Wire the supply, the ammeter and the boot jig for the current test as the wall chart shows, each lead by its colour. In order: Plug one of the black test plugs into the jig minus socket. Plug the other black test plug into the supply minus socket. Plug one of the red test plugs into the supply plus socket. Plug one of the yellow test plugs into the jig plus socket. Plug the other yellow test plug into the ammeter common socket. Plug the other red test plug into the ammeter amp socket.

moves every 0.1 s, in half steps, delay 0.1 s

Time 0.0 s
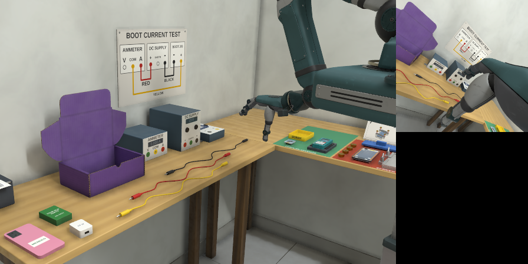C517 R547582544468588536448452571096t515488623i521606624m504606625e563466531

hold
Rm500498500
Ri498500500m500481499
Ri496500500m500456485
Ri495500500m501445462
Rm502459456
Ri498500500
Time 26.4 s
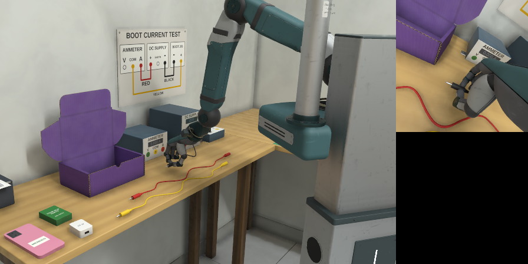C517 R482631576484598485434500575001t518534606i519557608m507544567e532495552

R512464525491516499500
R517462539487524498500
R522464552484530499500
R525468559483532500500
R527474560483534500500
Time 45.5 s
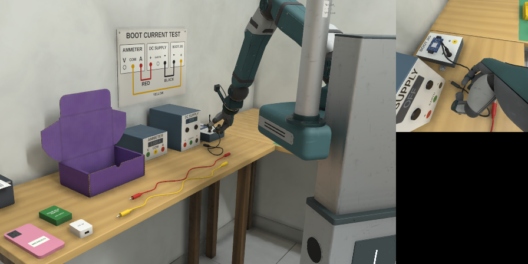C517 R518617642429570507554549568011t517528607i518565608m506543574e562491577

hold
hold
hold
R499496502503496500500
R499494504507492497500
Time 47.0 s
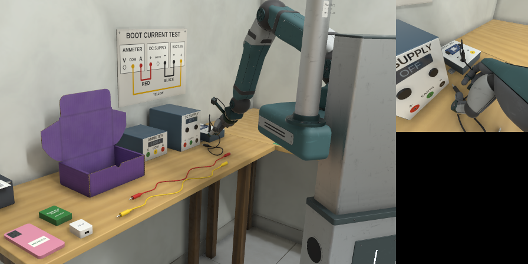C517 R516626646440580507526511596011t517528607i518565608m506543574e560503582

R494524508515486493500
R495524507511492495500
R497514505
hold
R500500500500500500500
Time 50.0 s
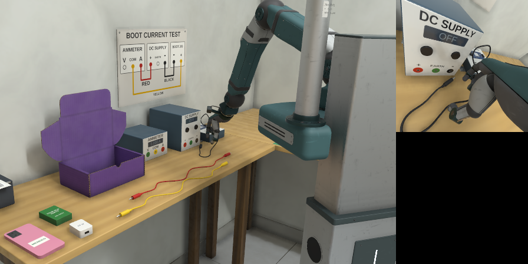C517 R517627644481598496476499597041t515508617i515585618m506543574e559500580

R500498490500472478500
R501498491499476480500
R501498496499484487500
hold
hold
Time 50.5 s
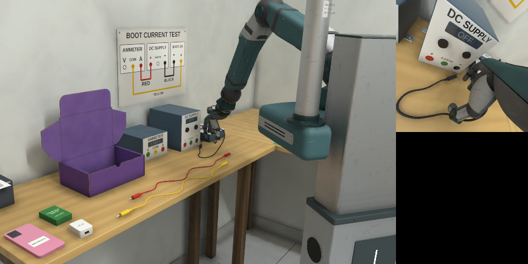C517 R518626642500600494455505589041t515508618i515585618m506543574e558498579

R498502499505490496500t500498503i500504506
R497504498510478490500t500488507i500513508
R497504498512472486500t496488506i500511506
R497504498513470485500t498492503i500507501
R497504498513470485500t501497501i500501500
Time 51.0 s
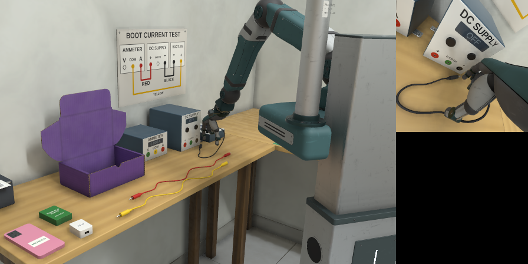C517 R517627642508600501442503581059t513497624i515598626m506543574e557499578

R495504497513470485500
R495504497513470485500t502499500
R497504498516470484500
R497504498516470484500
R498504496513470485500
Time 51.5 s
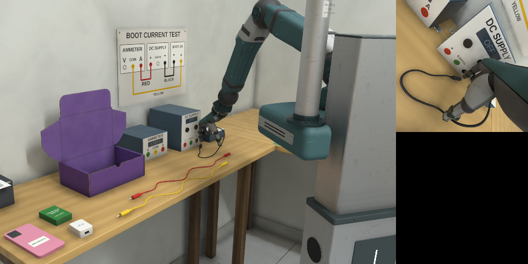C517 R517627642518597516424504565061t515495625i515598626m506543574e556500578

R498504496513474485500
R498504496512476486500
R500504497510480490500
R498502499507486493500
R498502499503492495500
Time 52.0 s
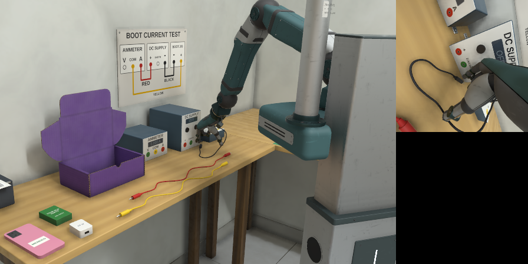C517 R517628642525592532412508546061t515495625i515598626m506543574e554500577

R500500500
hold
hold
R497502498
R492506497
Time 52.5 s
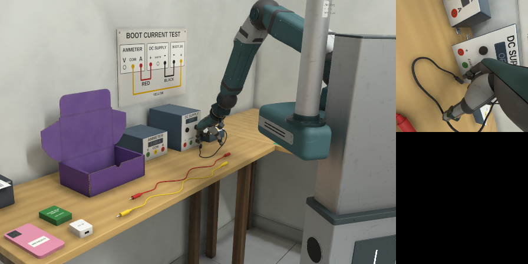C517 R517628642526590534410509543061t515495625i515598626m506543574e554500577

R490510498502498501500
R492512497
R497512498
R498512499
R500510500
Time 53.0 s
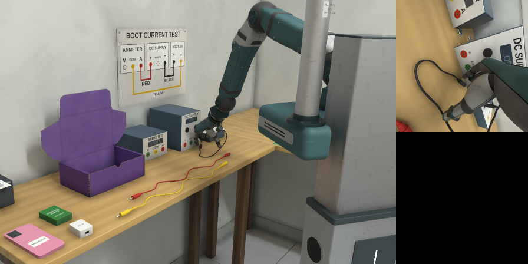C517 R515631641525590535410509542061t515495624i515598626m506543574e553503577

R500508500
R500506500
hold
hold
R500500500
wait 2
R499502502t500509500i500490498
R500502503t500512495i500489496
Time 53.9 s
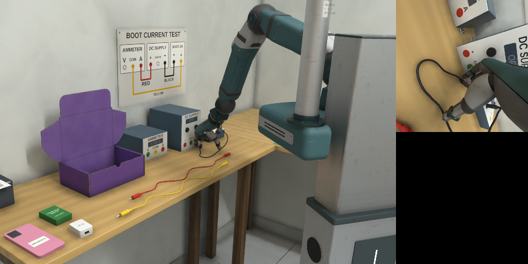C517 R515633641525590535410508542061t515495624i515598626m506543574e552504578

R500502503t499511493i500490493
R500502503t500511499i500491501m500500499
R502504504t500498501i500500497m500500501
R501504506t500500498i500500498m500500501
R501504506t500504496i501497498m500500499
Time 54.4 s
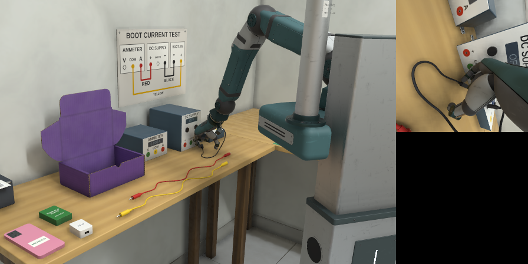C517 R515634642525590535410509542039t515510622i515583623m506543574e552505578

R502504504t500507497i501495501m500500497
R502506504500502500500t500502500i500497499m500500499
R502506504t501509500i501490498m500500498
Rt501514499i501485496m500500497
Rt501512499i501489498
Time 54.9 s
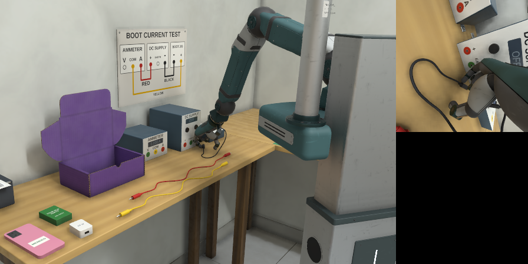C517 R515635643525590535410508543028t516517619i516576619m506543572e553507579

R500500500t498488499i499513500m500500503
hold
Rt498486499
Ri500506500
Rt501498500i500503500
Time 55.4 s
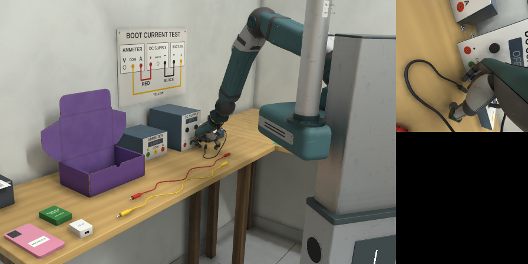C517 R515635643525590535410508543039t514510618i515584618m506543574e553507579

Rt501499500i500503500
Rt500500499
Rt500500499
R502500501i500501500
R508500503
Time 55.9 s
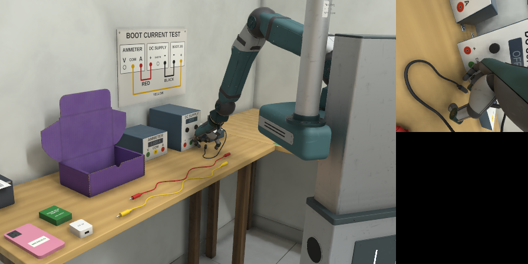C517 R515635643525590535410508543042t515509617i515587618m506543574e553507579

R512500504500502500500
R515500503i500499500
R516500501500504500500
R517500500i500498500
R519500497
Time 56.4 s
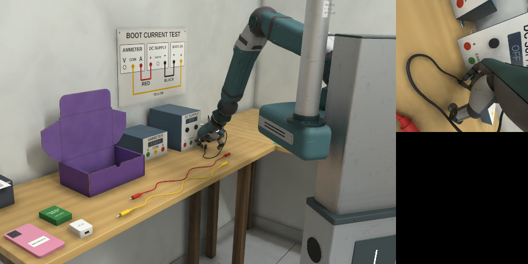C517 R518635643526590534411508545042t515508617i515587618m506543574e554506580

R521500495498502499500
R521500495
R517500497500502500500
R514500498500502500500
R509496497
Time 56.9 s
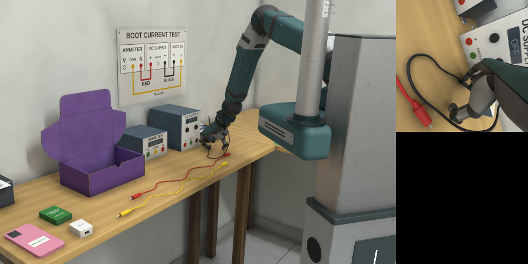C517 R523635642527590533412509547041t515508617i515586618m506543574e556505580

R503492500
R496482499499504504500
R492474497500506507500
R495470494501508508500
R496470492501508508500
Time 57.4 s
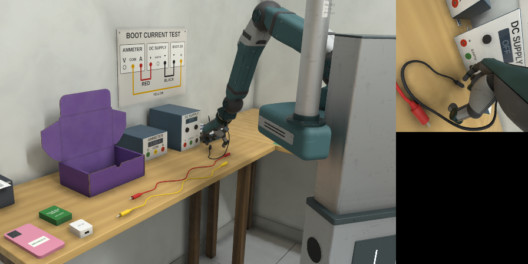C517 R522630641524591533414505550041t515508617i515586618m506543574e556500579

R499482494
R500492497499502502500
R500500500
hold
hold
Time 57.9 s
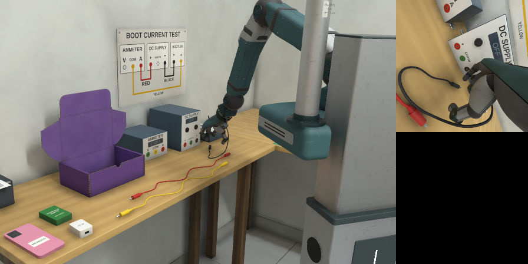C517 R522628641523592532415503552041t515508617i515586618m506543574e557498578

R500502503t500503497i500495493
R499504504t502512489i502488489
R497506505502502501500i502489491
R495506507t501509493i501490496
R494508508500502503500t501506498
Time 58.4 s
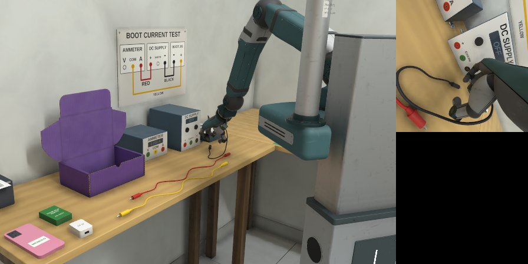C517 R521629642522592532415502553023t516520607i517573608m506543574e556500578

R496508509t501508500i501495500
R496508509t500504500i500499500
R494508508502502501500t500501499i501494498m500500499
R494508508500502503500t500500499i500497500m500500501
R494506508t500502500m500500501
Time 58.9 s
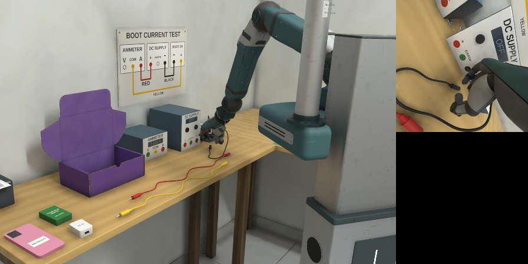C517 R520631644521592532416501554014t517526606i517566607m506543574e556502579

R495504507t500503499i500497499m500501500
R497504505502500501500t501510496i502489495m500500497
Rt500502499i500497499m500500499
Rt500499502i499503502m500500501
Rt500496503
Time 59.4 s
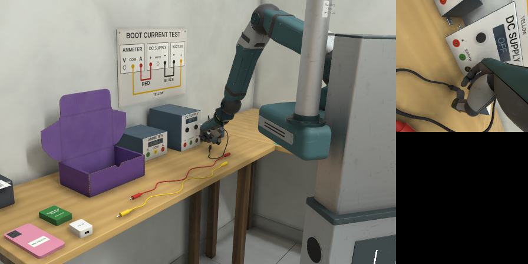C517 R519632645521592532416500554007t517531605i518561606m506543573e556504580

hold
R499504502t500495500i499505500
R497516508
R495530514
R495532511
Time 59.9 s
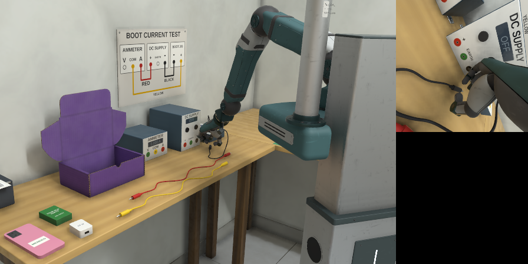C517 R519634646521592532416500554016t517525606i517568608m506544574e555506580

R498526503
R500514500
R500504500
hold
hold
Rt500505500i500495500
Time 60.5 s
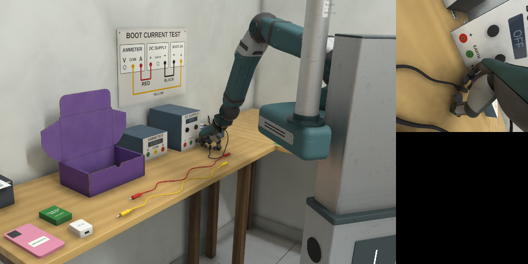C517 R518638647521592532416500554017t517525606i517569607m506544574e555511582

hold
hold
Ri500496500
Rt500501500i500496500
Rt500497500i501496500
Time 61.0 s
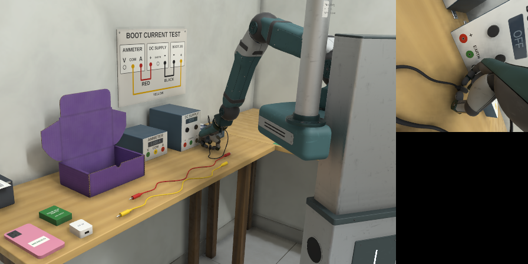C517 R518638647521592532416500554009t517530606i518563607m506544574e555511582

Ri501496501
Ri500496501
Ri500496501
Ri500495500
Ri501495500
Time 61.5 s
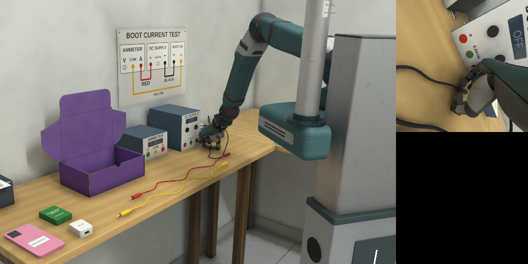C517 R518638647521592533416500554009t517527606i518558608m506544574e555511582

Ri501495500
Ri501496500
Rt500502500i500499500
Rt500504499i500499499m500500497
hold
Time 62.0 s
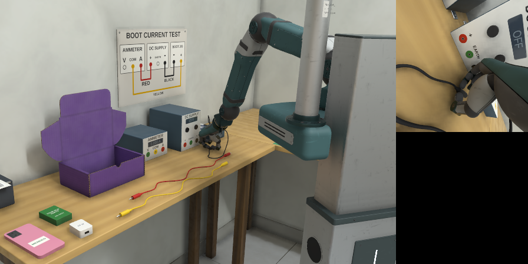C517 R518638647521592532416500554006t517528606i519553607m506544574e555511582

R502500501i500498499m500500497
R502496501m500500497
R502488501t500501500m500500497
R500482500m500500497
R500478500
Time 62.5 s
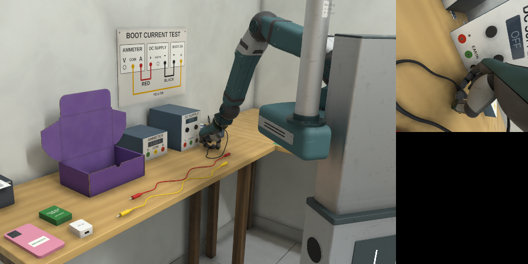C517 R519637647521592532416500554004t517530606i519554608m506544569e555510581

R500476500
R500476500
R500480500
R500488500
hold
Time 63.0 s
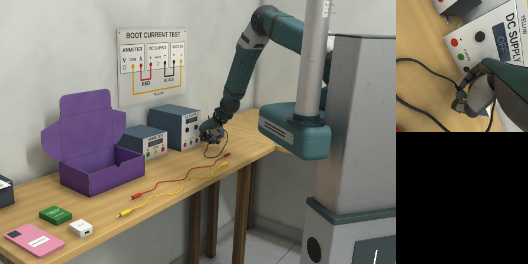C517 R518631647521592532416500554004t518530606i519554608m506544568e556505580

hold
hold
R500498500500498497500
R500496500499494494500
R500496500500488490500
R498496499502484487500
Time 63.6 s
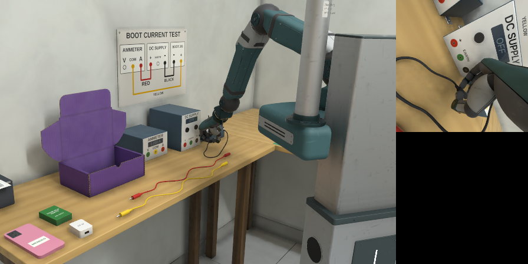C517 R518631647523592533414503552004t518530606i519554608m506544568e556504580

R496494499503478482500
R496494499502474477500
R496496499502472477500
R494500498502470477500
R491500499502470477500
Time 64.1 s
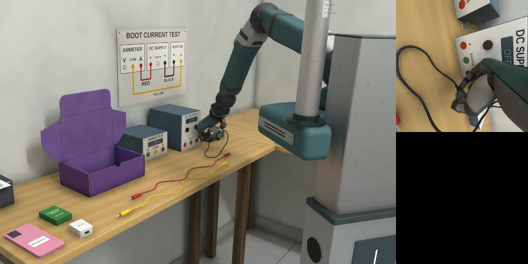C517 R518629647531586540407518532004t518530606i519554608m506544568e555503579

R491502499500470478500
R494502498500470478500
R494504498500468478500
R496502499500468478500
R496502499501470481500
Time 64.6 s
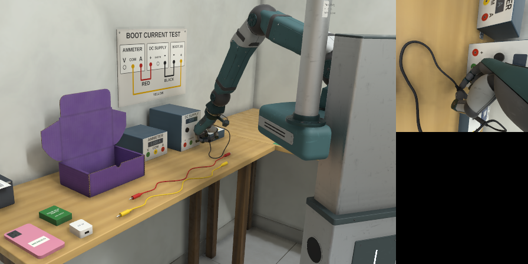C517 R516630647535579551407537505004t518530606i519554608m506544568e553505578

R496504499501468481500
R494504498499468480500
R494504498499468480500
R496504499500468483500
R496506499500468483500
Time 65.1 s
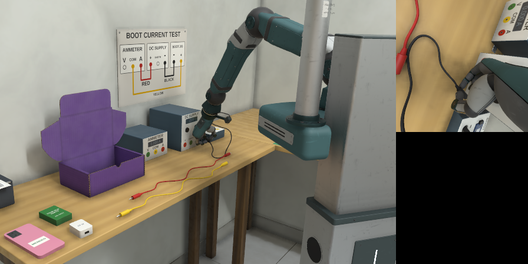C517 R514631647531572561419554477004t518530606i519554608m506544568e551507578

R494504501500466483500
R496504499498466482500
R497506500497468483500
R497506500498472486500
R496506502498474489500
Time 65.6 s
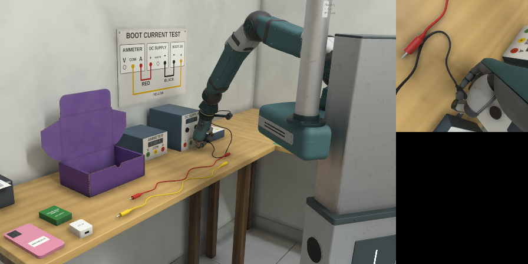C517 R513632648524569568436564457004t518530606i519553608m506544568e550510578

R494506501499480492500
R496506502499488494500
R497506500500494497500
R499502502
hold
